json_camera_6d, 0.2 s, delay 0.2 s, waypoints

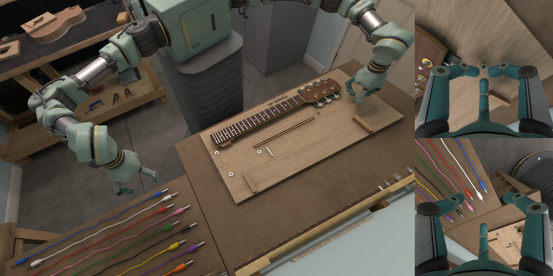R -218 134 643, 17 52 84, 57 -74 35, 80, tips 0 -48 147, 42 24 147, -42 24 147. L 611 -166 810, 16 51 84, 99 -11 -12, 18, tips 0 17 132, 14 -9 132, -15 -8 133. Base. Camera 739, -16 -52 -84
{"right": {"position": [-0.218, 0.134, 0.643], "rotation": [-0.805, -0.421, 0.418, 0.570, -0.745, 0.347], "gripper": 0.080, "thumb": [0.000, -0.048, 0.147], "index": [0.042, 0.024, 0.147], "middle": [-0.042, 0.024, 0.147]}, "left": {"position": [0.611, -0.166, 0.810], "rotation": [-0.033, -0.850, 0.526, 0.987, -0.112, -0.119], "gripper": 0.018, "thumb": [0.000, 0.017, 0.132], "index": [0.014, -0.009, 0.132], "middle": [-0.015, -0.008, 0.133]}, "base": [0.000, 0.000, 0.000]}

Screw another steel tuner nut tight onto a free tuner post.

{"right": {"position": [-0.217, 0.134, 0.643], "rotation": [-0.805, -0.421, 0.418, 0.570, -0.745, 0.347], "gripper": 0.080, "thumb": [0.000, -0.048, 0.147], "index": [0.042, 0.024, 0.147], "middle": [-0.042, 0.024, 0.147]}, "left": {"position": [0.616, -0.150, 0.836], "rotation": [-0.020, -0.849, 0.529, 0.987, -0.102, -0.126], "gripper": 0.017, "thumb": [0.000, 0.017, 0.132], "index": [0.014, -0.009, 0.132], "middle": [-0.015, -0.008, 0.133]}, "base": [0.000, -0.001, 0.000]}
